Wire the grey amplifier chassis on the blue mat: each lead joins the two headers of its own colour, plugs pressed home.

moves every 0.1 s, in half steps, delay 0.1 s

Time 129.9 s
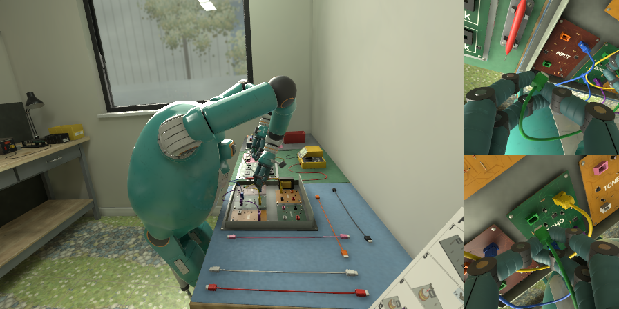C516 R527609495463590478449461424000t500493643i512515647m488496641e541511449 L528588537465591479527489404000t500507643i512485648m488504641e523513615

R501518497
R500514500
R500512500
R500512500
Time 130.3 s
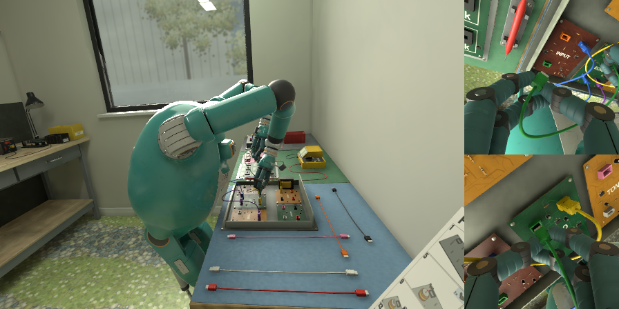C516 R527612495464590475448458425000t500493643i512515647m488496641e541514452 L528588537465591479527489404000t500507643i512485648m488504641e523513615

R500512500
R500516500
R500518500
R499522498
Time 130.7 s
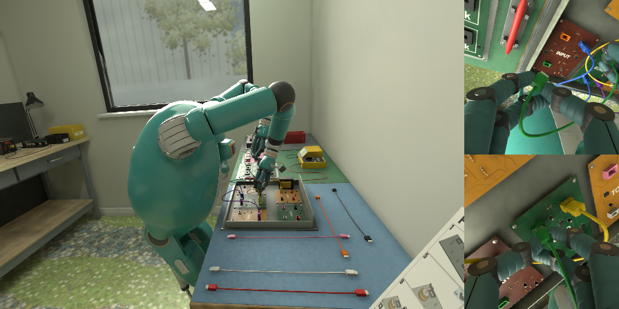C516 R527614495464590475448458425000t500494642i512516647m488496641e541515452 L528587537465591479527489404000t500507643i512485648m488504641e523513615

R499526498
R498528497
R498522497
Rt500520488
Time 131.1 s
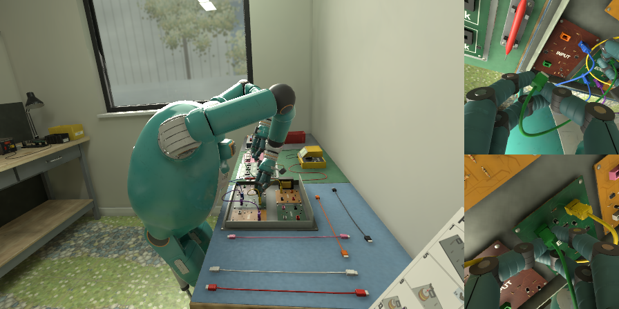C516 R527617495464590475448458425000t500498640i512519647m488496641e542517453 L528588537465591479527489404000t500507643i512485648m488504641e523513615

R497518495
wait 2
R497512495
R497508495
R497504495
R497500495t500519488i500469486
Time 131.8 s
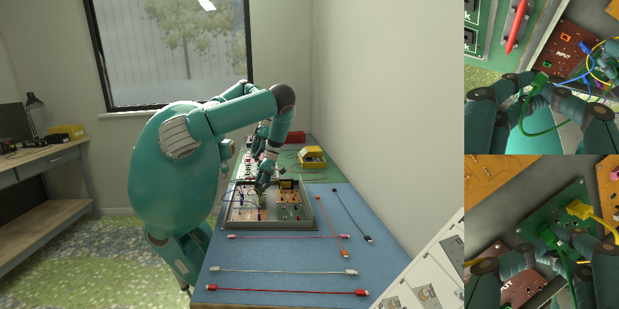C516 R527616495464590475448458425000t500498640i512519648m488496641e542517453 L528588537465591479527489404000t500507643i512485648m488504641e523513615

R498498497t500512493i500474489m500496497
R498498497t500497501i500488495m500510503
R498496497t500485505i500498499m500520506
R499492498t500484505i500499499m500520506
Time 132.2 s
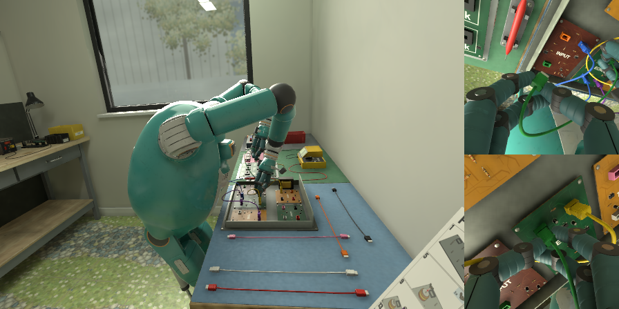C516 R527616495464590475448458425000t500496641i512518648m488499641e542516452 L528587537465591479527489404000t500507643i512485648m488504641e523513615

R498484501t500483505
R503474501t500491502i500499499m500508501e495478498
R522464494t500498500
R544456484 L499502498
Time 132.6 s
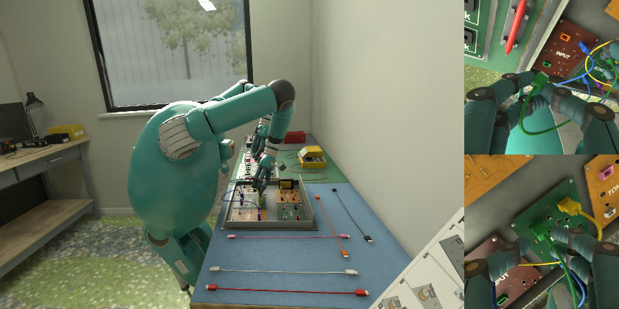C516 R528611495464590475448458425021t500479646i512518647m488517647e541513452 L528587537465591479527489404000t500507643i512485648m488504641e523513615

R551444469502498499500i500501500 L499504487504500500500
R549434449502494496500t500501500 L498508476511500499500
R546438423505490493500 L496510468515502498500
R543450402507486492500 L491514464520502498500
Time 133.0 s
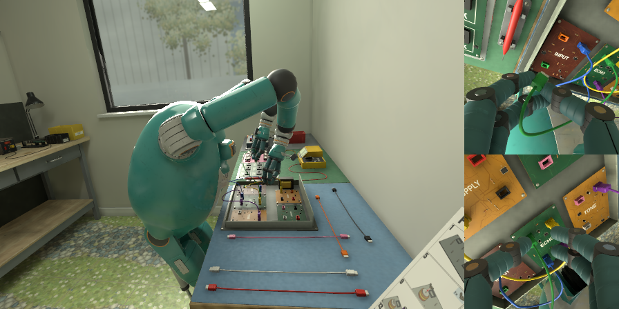C516 R538598486467591475450461423021t500480645i512518647m488518646e540506443 L528589533465592484527494404000t500507643i512485648m488504641e527512612

R540468388508484491500e476458396 L487520461523500496500
R540482383509484488500 L484524463527500494500
R539492382511484487500 L478528469531500494500
R538500380512482489500 L472534475532500496500e562494391
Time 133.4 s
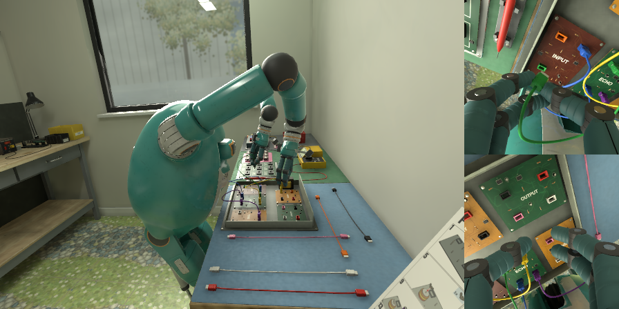C516 R547592462477595479456471415020t500481646i512518647m488518646e535497420 L524593526468595502527511404000t500507643i512485648m488504641e541511597

R537500378512482489500e452500391 L469534481530500497500
R538500380512482489500e445502400 L468534488528500496500
R539496382511480487500 L470530496521500497500
R538500380512482489500 L472530500515500498500
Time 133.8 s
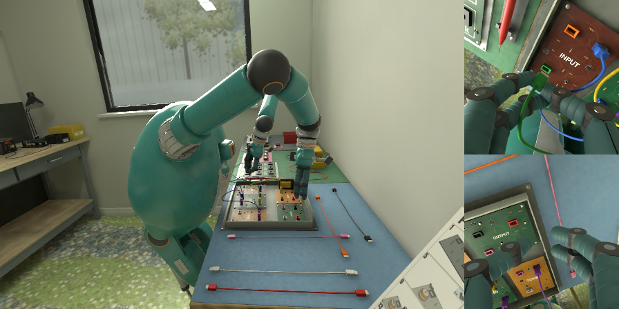C516 R555592435488598486467483407020t500481646i512518647m488518646e524497396 L518601523471593523527531409000t500507643i512485648m488504641e553510574

R536502381513482490500 L475524500509500500500
R536506381511484491500e444526433 L479520503
R537518383511484491500e452526447 L484516504
R536532390509486492500 L488512502
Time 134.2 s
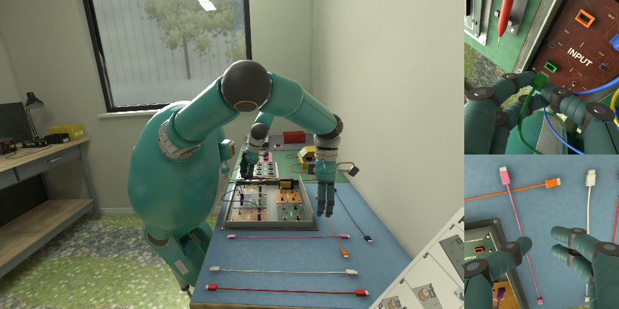C516 R563593409496600495478494403020t500481646i512518647m488518646e510502377 L513606523471592528527536411000t500507643i512485648m488504641e556514565

R531550404508490493500
R527558422506492494500
R519560443
R512556461
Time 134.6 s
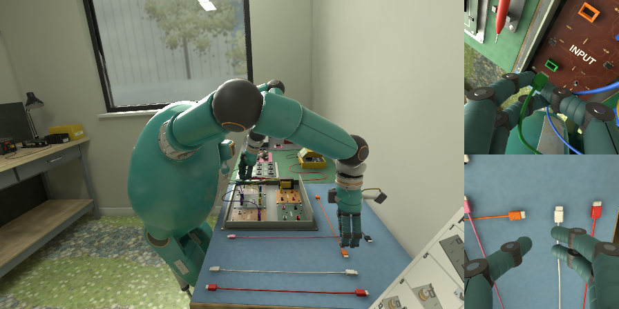C516 R569604389500600500485500401020t500481646i512518647m488518646e506510370 L511607523471592528527536411000t500507643i512485648m488504641e557515564

R510546473
R506534483
R502518492
R501506497
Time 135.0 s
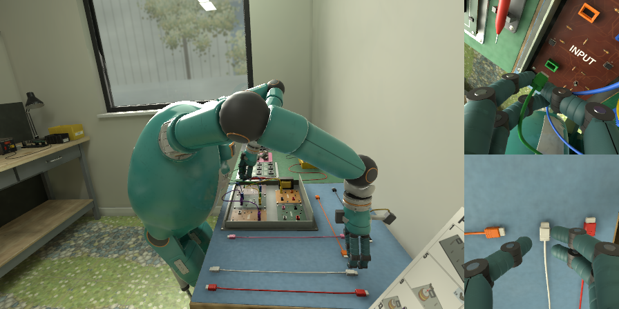C516 R571613384500600500485500401020t500481646i512518647m488518646e508516369 L511607523471592528527536411000t500507643i512485648m488504641e557515564

hold
hold
L501508497507498496500
L500516496513498495500
L500520496512498498500
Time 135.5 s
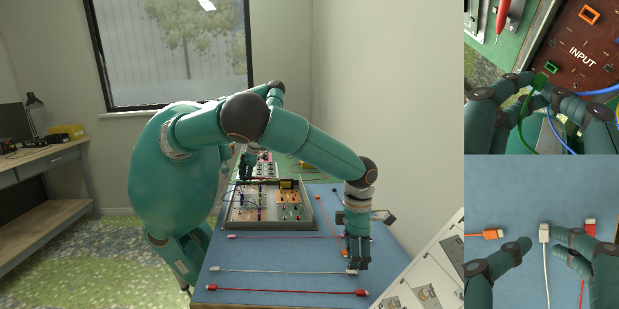C516 R571613384500600500485500401020t500481646i512518647m488518646e509516369 L512608523472591531529538412000t500507643i512485648m488504641e557515562

L501520497508498498500
L502516499505500497500
L502512499502500499500
L499512498
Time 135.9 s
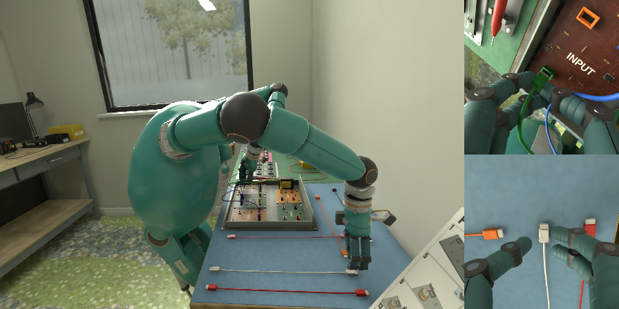C516 R571614384500600500485500401020t500481646i512518647m488518646e509516369 L512612522473590536530543415000t500507643i512485648m488504641e559518556

L500512500
L500512500
L501514502
L501518502
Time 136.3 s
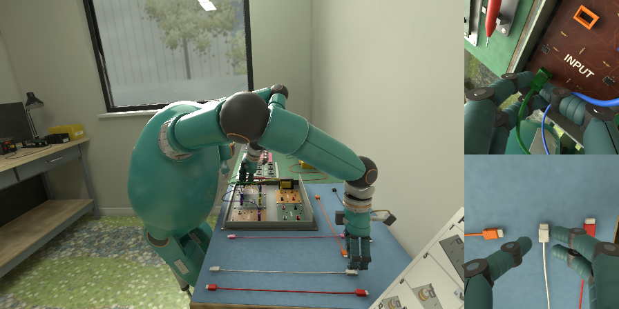C516 R571613384500600500485500401020t500481646i512518647m488518646e509516369 L512614522473589536530543415000t500506643i512484648m488504641e559520555

L501520502
L499522503
L499526503
R501500502 Lt500477486
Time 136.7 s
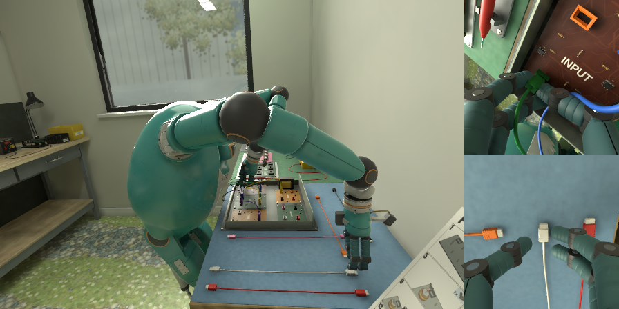C516 R571614384500600500485500401020t500481646i512518647m488518646e509516369 L512616522473590536530543415000t500502640i512482649m488503641e560522554

hold
L499518507
hold
R501500502 Lt500483489i500536483m500511494
R497508499500502500500 L498512508t500488494i500531487m500507497
R495518498500506500500 L498506508t500491496i500528489m500504499
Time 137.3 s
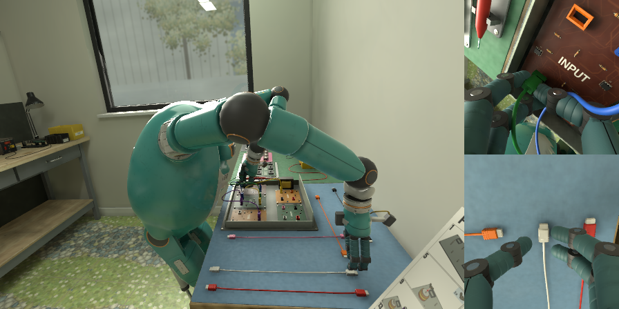C516 R571614384500600500485500401020t500481646i512518647m488518646e509516370 L512616522473589536530543415000t500500639i512480649m488504641e560523554

R495524498500506500500 L499502507t500493497i500526490m500503499
R496524500e506504503 L498498505t500493497i500525491m500502499
R498520501500502500500 L498498505t500498499i500519493m500497501
R501514502t500504500i500496500m500496500 L499498503t500507503i500509496m500487504
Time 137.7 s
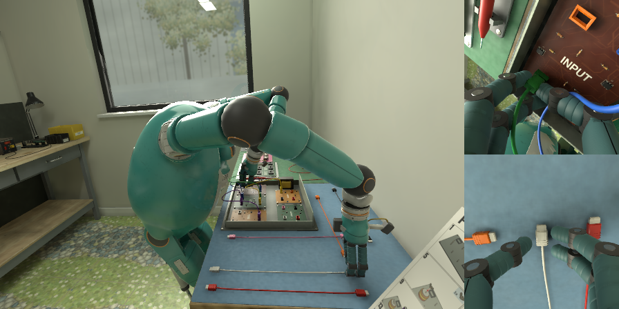C516 R569619383500600500482500402020t500481646i512518647m488518646e510518370 L512616522473590535530543415000t500503641i512482649m488503642e560522555

Rt500505500i500495500m500495500 L499496503t500514504i500501497m500481505
Rt500505500i500495500 L499492503t500515504i500500497m500479505
Rt500505500i500495500m500495500 L500484500t500515503m500485503
Rt500501500i500495500m500495500 L503474498t500507501i500500498m500494501
